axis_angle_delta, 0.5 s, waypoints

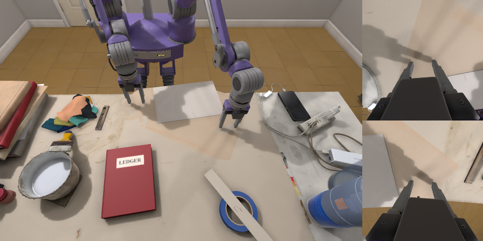R 367 -33 23, 0 0 -100, 0 -100 0, 50. L 501 353 22, 0 0 -100, 0 -100 0, 50. Camera 889 143 629, -56 3 -83, 3 100 1

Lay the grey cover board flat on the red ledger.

right position: -6.6 5.7 1.5; rotation: 0.70 0.07 0.71 8.8
left position: -19.3 -2.9 1.5; rotation: -0.73 -0.07 0.68 9.3
